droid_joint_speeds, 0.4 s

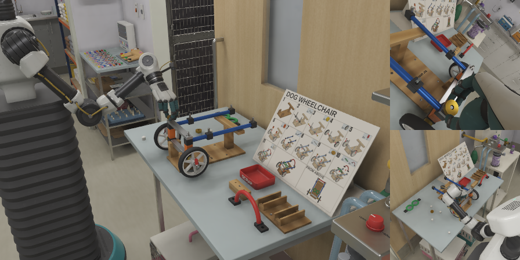R joints 29 4 93 -35 -109 63, 481 -357 173, 0 0 -100, 17 -98 0, 21, tips 14 28 124, 24 66 125, 6 64 125, -10 43 56, -22 42 51. Torso joints 436. Base. Camera 0 -1630 734, 38 82 -42, 90 -44 -5

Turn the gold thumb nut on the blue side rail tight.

[-0.25, 0.19, 0.46, 0.57, 0.30, -0.80, 0.67, -0.006, -0.032, 0.006, 0.001, 0.022, 0.003, 0.000, 0.025, 0.003, 0.000, 0.000, 0.000, 0.000, 0.000, 0.000, 0.000, 0.000, 0.000, 0.000]
